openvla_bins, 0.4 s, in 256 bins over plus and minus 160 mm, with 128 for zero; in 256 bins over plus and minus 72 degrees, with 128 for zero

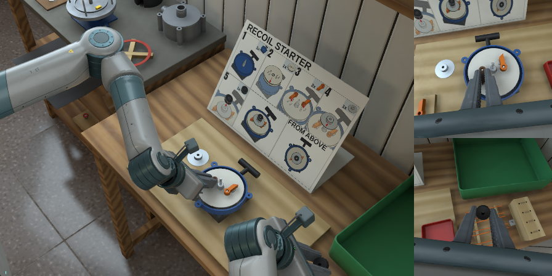R 225 255 970, 60 33 73, 34 72 -60, 29. L 5 108 1224, 48 17 86, 66 57 -48, 9. Base. Camera 1089, 0 -65 -76

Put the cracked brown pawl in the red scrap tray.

128 128 128 128 128 128 42 129 115 110 128 128 128 0 128 128 128
